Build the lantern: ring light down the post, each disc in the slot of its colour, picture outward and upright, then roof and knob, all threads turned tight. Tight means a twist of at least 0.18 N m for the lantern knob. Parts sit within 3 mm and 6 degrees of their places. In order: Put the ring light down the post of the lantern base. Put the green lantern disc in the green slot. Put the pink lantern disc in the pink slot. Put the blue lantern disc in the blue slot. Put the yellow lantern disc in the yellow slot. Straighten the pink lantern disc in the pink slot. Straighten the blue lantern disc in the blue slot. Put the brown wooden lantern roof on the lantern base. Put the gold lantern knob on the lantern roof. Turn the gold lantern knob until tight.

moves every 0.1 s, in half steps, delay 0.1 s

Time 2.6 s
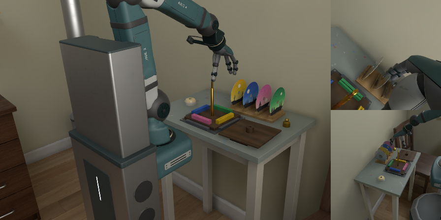C523 R549590544499600501572500569096t515488623i521606624m504606625e472505464

hold
Rm500498500
Ri498500500m500481499
Ri496500500m500456485
Ri495500500m501444462
Rm502458456
Ri498500500m502481468
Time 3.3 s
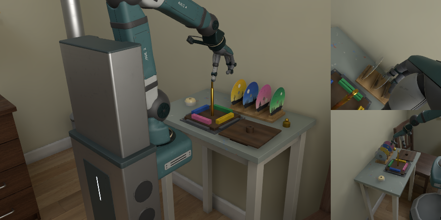C523 R549590544499600501572500569076t515488623i517605624m505553601e472505464

hold
Rm501499493
Rt500501500i499499500m500500495
R499494506494498505500t500511501i499489501
R498486517487496512500t500514501
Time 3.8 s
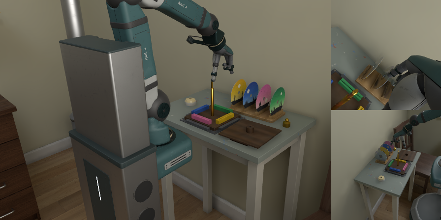C523 R549589544499600500572501569070t515489623i515604624m506544575e472505464

R498474537474492525500t500515501i500486501
R495460554459488538500t500504501i500496501
R495462554459488538500t500513501i501486501m500500498
R496472541470490527500t500505500i500497500m500500499
R494484522484494515500t501515499i501487500m500500498
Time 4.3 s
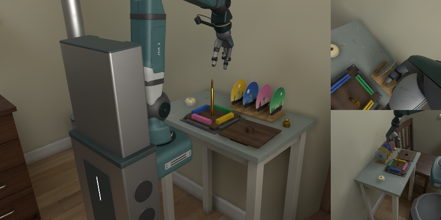C523 R548580555473591468559542569040t515509625i515584626m506544573e490505483

R496494508t500498499i500503499m500500501
R498498501498500501500t500505499i500494499m500499500
Rt499493500i499506500m500500502
Ri500504500m500500501
R500502500i500505500
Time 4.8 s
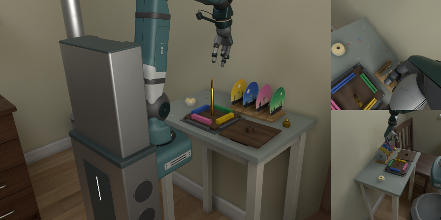C523 R547579556471589465558545568040t515509625i515585626m506543574e492505485

Rt500498500 B498500496
B492500484
B483501466
R500498497 B475501450
B471502442
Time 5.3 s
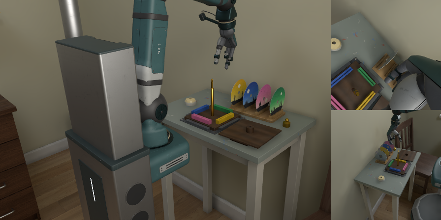C523 R550579544468589468564545562043t515507625i515586626m506543574e489505479

R499500498 B470502439
B472501444
B477501456
B485501470
hold
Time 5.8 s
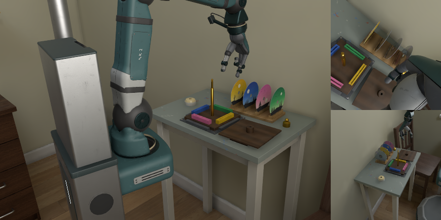C523 R553579520463589475574545550043t515507625i515586626m506543574e481505468

R502500503
hold
hold
R499500498
hold
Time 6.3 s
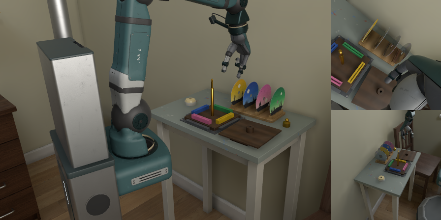C523 R553579520462589475574545549043t515507625i515586626m506543574e481505467

hold
R498500501
R496500511502500499500
R489500526503498498500
R477498550507496492500
R468500574511494492500
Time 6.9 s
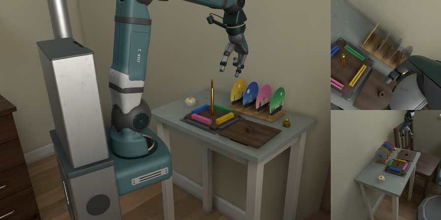C523 R551580524464590476574543551043t515507625i515586626m506543574e480505467

R460504593514492489500
R455512606519494488500
R450524610522496489500
R450538607524498492500
R454554602525500494500
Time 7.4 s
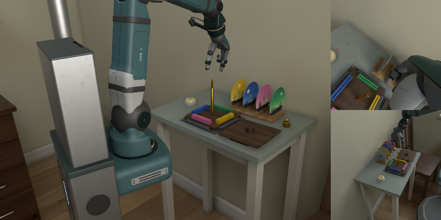C523 R540585553475596491575525561043t515507625i515586626m506543574e479505471

R456566595525502494500
R458578587525504496500
R461586582526504498500
R463590578526506498500
R467590572526506501500
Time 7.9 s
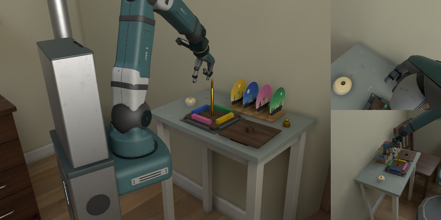C523 R531603575478597511577510563043t515507625i515586626m506543574e482507480

R470584563523504500500
R474572555521504502500
R482550539514504502500
R490530523508502501500
R494512509
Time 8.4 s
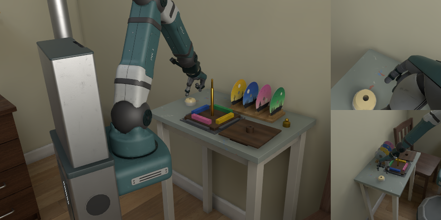C523 R524622591477593529579501561043t515507625i515586626m506543574e487515497

R497504502503500500500
hold
hold
R498514504
R494528509500498500500
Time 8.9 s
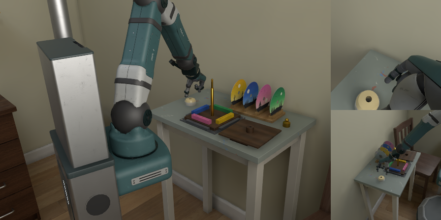C523 R524624591477593530579500561043t515507625i515586626m506543574e488515498

R491542514
R489550516500496500500t500504500i500496500
R490542513
R493528508t500504500i500495500
R497512502t500504500i500495500
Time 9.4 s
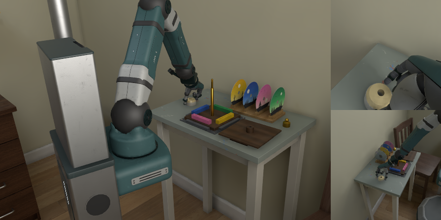C523 R521634595476593529577500563038t515510625i515583626m506543574e490520506

Ri500495500
Rt500503500i500495500
Rt500503500i500495500
Rt500499500i500499500
Rt500504499i500496499m500500499
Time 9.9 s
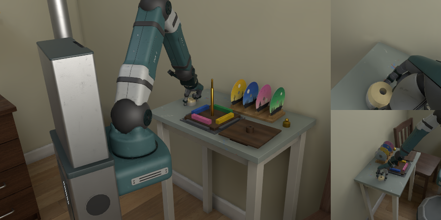C523 R521635595476593529577500563033t515513625i515577626m506543574e490521506

Rt501510499i501491499m500500497
Rt501514498i501487498
R500498500m500500497
R500486500t500514499i501486498m500500497
R502472496m500500497
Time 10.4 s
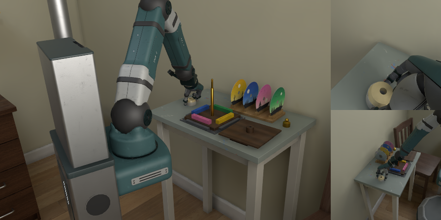C523 R521634595476593529577500563030t515515624i515576625m506543571e490521506

R505452484500502500500m500500497
R513432470500504500500t501514498m500500497
R518412457500508500500
R522396449500508500500m500500497
R524390442500510500500
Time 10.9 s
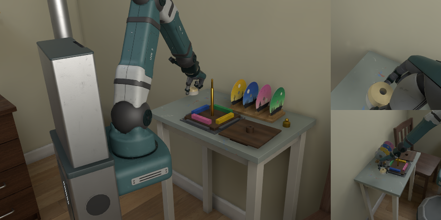C523 R525614586478593531580500559030t515515624i515576625m506544566e484511489

R525394436498512501500
R530404427498514501500t500514498m500501498
R536416415500516500500
R541436402500518500500
R543454398498522501500
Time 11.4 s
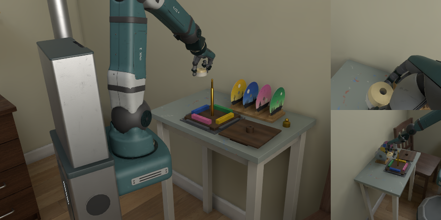C523 R532591568482592534587500549030t515515624i515576625m506544563e476505470

R537476410498520501500
R532494429497516500500
R522508453497510500500
R513516478
R507514490500502500500
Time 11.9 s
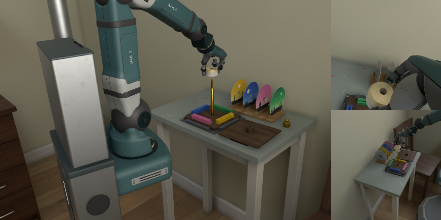C523 R540588549486593535593500536030t515515624i515576625m506545563e467504458

hold
hold
hold
R500506500
R500514500502500499500
R503520500
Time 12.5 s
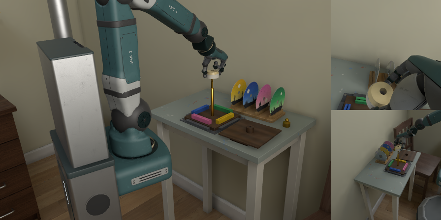C523 R540589549487592536594500535030t515515624i515576625m506545563e468504458

R502524499
R500532500
R500540500
R500540500
R500534500
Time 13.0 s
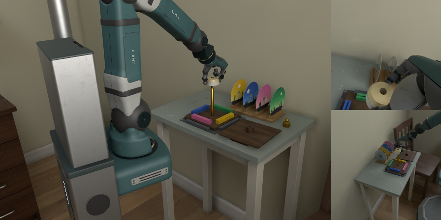C523 R540597549487592536594500535030t515515624i515576625m506545563e471504461

R500534500
R502540499
R502560499
R500578500
R500586500
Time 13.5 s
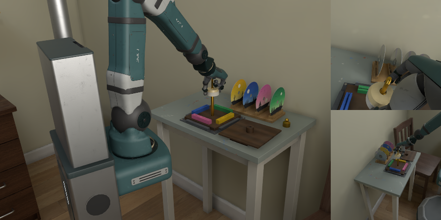C523 R540611549487592536594500535031t515514624i515575625m506545563e479505470

R500582500
R502566499
R500546497
R499528498
R500516500
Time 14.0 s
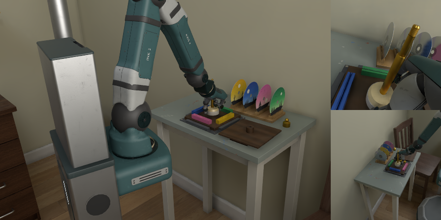C523 R540628549487592536594500535031t515514624i515575625m506545563e488508480

hold
R502502499
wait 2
Rt499511499i501490499
Rt500504500i501497500
Rt500499500i500501500
Rt500497500i500503500
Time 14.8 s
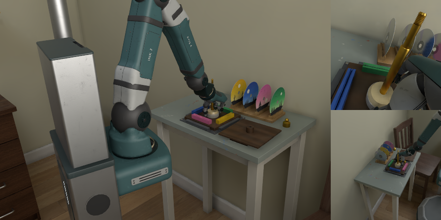C523 R540630549487592536594500535032t515514624i515576626m506545563e489509481

Rt500495500i500505500
Rt500490500i500511500m500499505
Rt500490500i500508500m500500506
Rt499491500m500500506
Rt499494499m500500506
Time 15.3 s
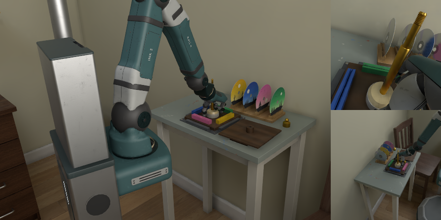C523 R541630549487592536594500535045t516505625i515587626m506544568e489509482

Rm500499505
R500498500t499501500
R500490497t500509501i500494500m500500501
R502478493t501515501i501489500m500500497
R507470480500504500500t501515500i501488499
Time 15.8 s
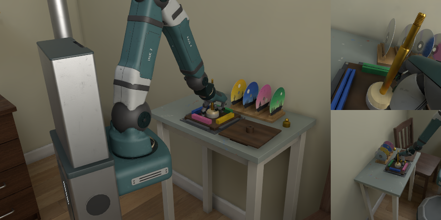C523 R541629548487592536594499535042t515506625i515584626m506543573e488508480

R512466466500508500500t500498500i500505500m500500502
R512472466500508500500
R508482474500506500500
R505492486
hold
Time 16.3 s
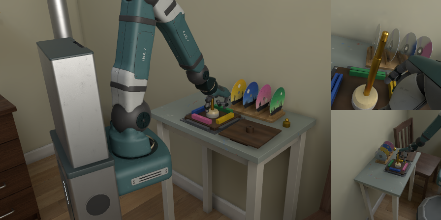C523 R543622541489592537596499530042t515508625i515586626m506543574e483506472

hold
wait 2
Rt500498500i501503500m500500504
Rt500492500i503507500m499502519
Rt500485499i505515499m499523541
Rt500489500i506516499m500555545
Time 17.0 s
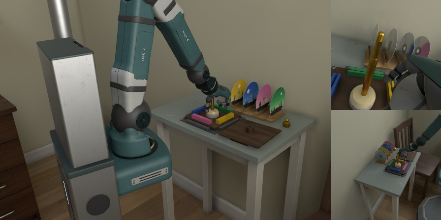C523 R543622541489592537596499530049t515503625i517591626m506543587e483506472

Rt500489499i506511499m501553530
Rt500493498m501537509
Ri502501500m501518500
Rt500497499m500510500
Rt500501501i500498501m500501500
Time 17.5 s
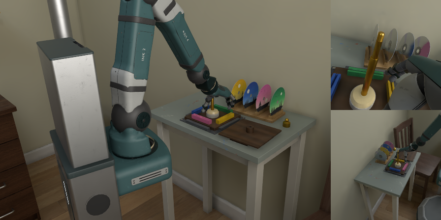C523 R543622541489592537596499530096t515489623i524605625m506602625e483506472

R506494501500502503500t500518502i500488501m500489500
R513484500499506506500t500517502m500489500
R527466500497510510500i500489500m500489500
R543444500496516515500t500507499i500491499m500488500
R557426502496524521500t500508500i500490500m500488500
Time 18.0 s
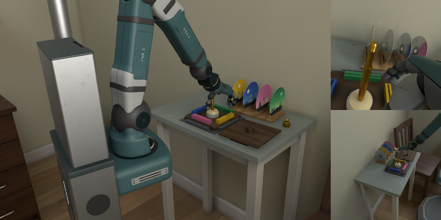C523 R547617541486592536597505524072t515505625i524591626m506592626e481505470

R568412501495528526500t500509500i500489500m500488500
R578408501493532528500t500510500i500488500m500488500
R586414501493534530500t500509500i500488500m500488500
R598432501491538534500t500509500i500488500m500487500
R611454501489544538500t500510500i500493500m500494500
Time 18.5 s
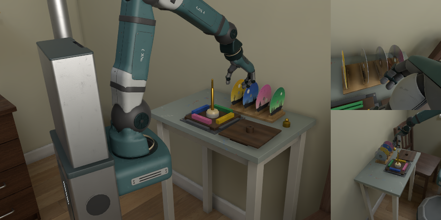C523 R565595542474589537596528498043t515516625i524575626m506574626e485506471

R618484501487546540500t500510500i500494500m500495500
R618512501486546538500t500505500i500496500
R607532502487542532500t500502499i500498499m500498499
R590540503489536526500t500506498i500496499m500496499
R564534502492526519500t500501500i500499500m500499500
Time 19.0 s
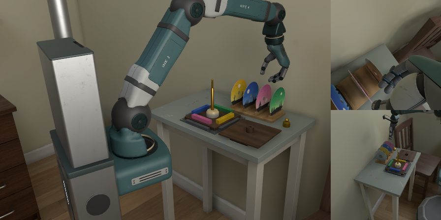C523 R597594543459582541567557453023t515527625i524565625m506566625e522529489

R541522502494516512500
R521510502496510505500i500501500
Ri500501500
R500500500
R500500500
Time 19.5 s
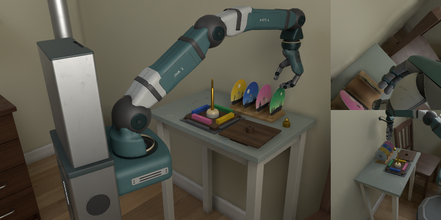C523 R605598543457580542556560443022t515528625i524565625m506565625e530539492

hold
R500504500
R497514500
R496524501500502500500
R496530501t500503500i500499500m500499500
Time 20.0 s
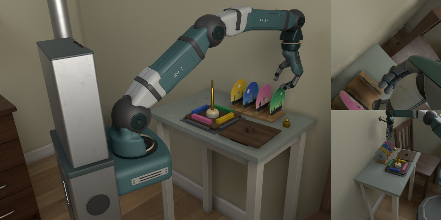C523 R604600543457580542557560444022t515528625i524565625m506565625e529538492

R498528501t500507500i500496500m500495500
R500524500
R499516498t500506500i500495500m500495500
Rt500506500i500495500m500495500
R500500500t500506500i500495500m500495500
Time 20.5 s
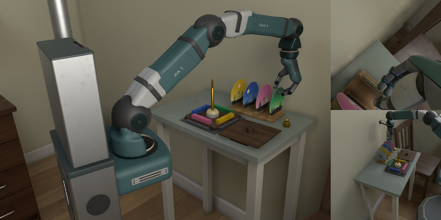C523 R604607543458580543556560443010t515535625i524560625m506559626e529538492

Rt500506500i500495500m500495500
Rt500501499i500495500m500499499
Ri500495500
Rt500507498i500499499m500497498
Rt500511498i499498499m500496499
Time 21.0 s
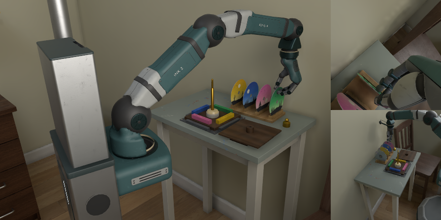C523 R604607543458580543556560443004t515537625i524555626m506556625e529538492

Ri499499499
R500498500t500509498i499498499m500496499
R500492500
R498488501
R498486501
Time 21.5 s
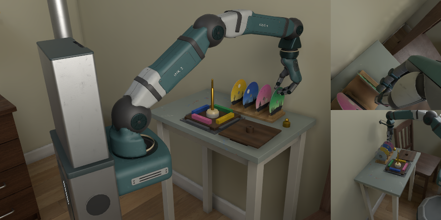C523 R604606543458580543556560443003t515539626i524556625m506557626e529538492

R503490498
R508496494
R513502488
R518502481m500494497
R524506475
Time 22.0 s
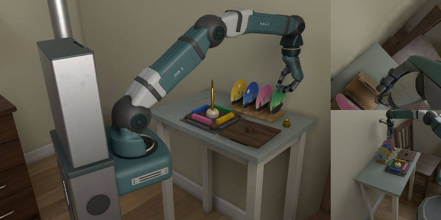C523 R605604542458580543556560443002t515540625i524556625m506557626e530539492

R527510470
R530514470
R528518471
R523508478t501504498i500497499
R514492485
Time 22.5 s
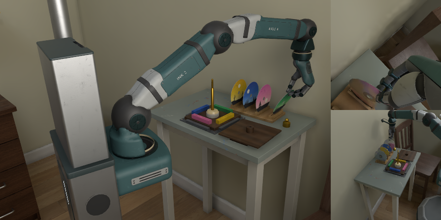C523 R613608534458580543556560443000t515542625i524555625m507555625e536544489

R504470492500498497500
R494450502504494495500
R480430513504482489500
R467410522506468481500
R453396528508458474500
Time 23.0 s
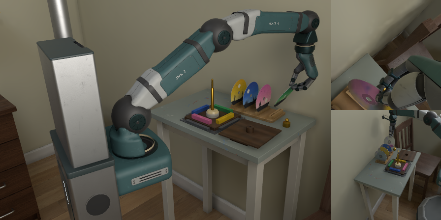C523 R612595534459581541565558451000t516541624i524555625m507554625e529535487

R444392532507452472500
R431404542505448474500
R418428554502442476500
R404456562499440478500
R396486568497440482500
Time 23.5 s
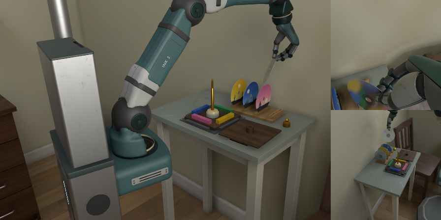C523 R593571545463590525592539493000t516541624i524555625m507554625e508517484

R396518568492438489500
R402548566488438494500
R414574559485442496500
R430592550484446499500
R446594541484454502500
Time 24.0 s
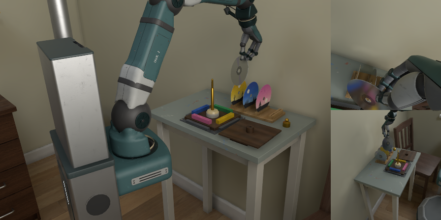C523 R568582560465594495584534542000t516541624i524555625m507554625e499515488

R458582531487464502500
R472560519491476502500
R486540508
R495524504498498501500
hold
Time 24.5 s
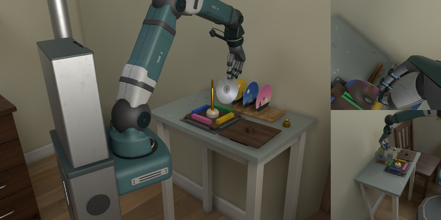C523 R560599565467592478571539558000t516541624i524555625m507554625e501518494

hold
R500498500502500499500
hold
hold
R498502501500496500500
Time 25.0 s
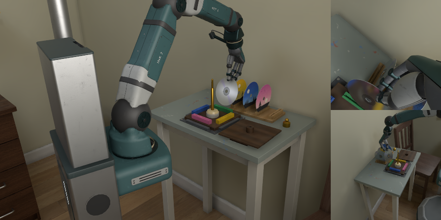C523 R560600565467592479571539558000t516541624i524555625m507554625e501518494

R498504504499490498500
R496506505497488500500
R495506506497488500500
R496506505499490498500
R498508501
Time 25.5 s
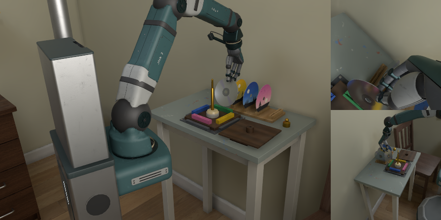C523 R560601566470592474567540563000t516541624i524555625m507554625e501518495

R500510500
R500508500
R500506500
hold
R499502498
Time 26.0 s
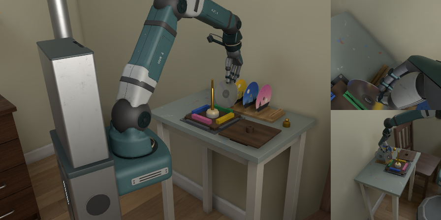C523 R560603566471592474565539565000t516541624i524555625m507554625e502519495

R498500497
R495498496
R492498493
R488498491498500501500
R485496486497500502500
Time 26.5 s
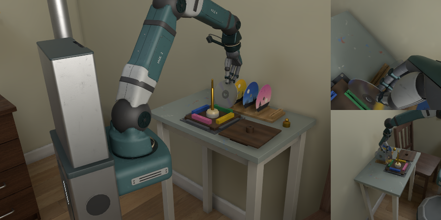C523 R558603565471592474565539565000t516541624i524555625m507554625e501518495

R482496483497500502500
R484498485497500502500
R483502488
R487506490498500501500
R491508492
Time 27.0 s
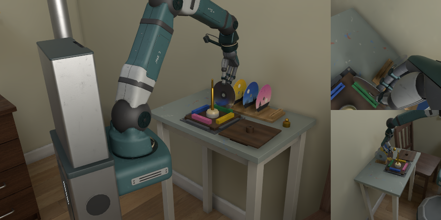C523 R554603561469591472565542564000t516541624i524555625m507554624e498516492

R496510495
R499508498
R500506500
R500504500
hold
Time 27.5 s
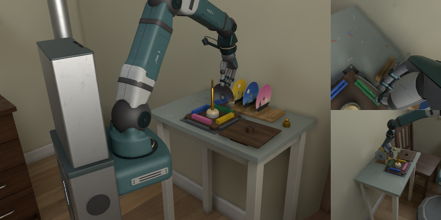C523 R553605561469591472565542564000t516540624i524555625m507554624e498516492

hold
Rt500504499i499498499m499498499
Rt500501500i500499500m500499500
Rt500499500i500502500m500501500
Rt500497500i500504500m501504500
Rt500494500i500506500m500506500
Rt500493499i500507500m500508500
Ri500504501m500505501
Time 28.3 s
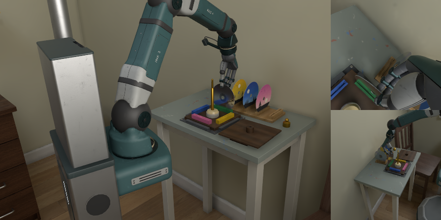C523 R553605561469591471564542564011t515534625i524560625m507560624e498516492

Rm500502501
Rt500499500
hold
hold
R500490500t500497500i500503499m500504500
R500478500
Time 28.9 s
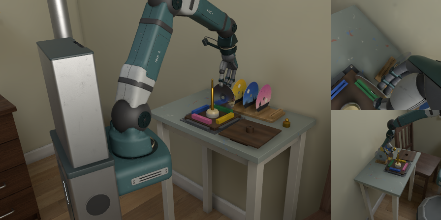C523 R553605561469591471564542564016t515531624i524562626m507562625e498516492

R502470499500502500500i500503500
R509468498501510502500
R528478494499528506500
R548490491500546510500
R570494487500568513500
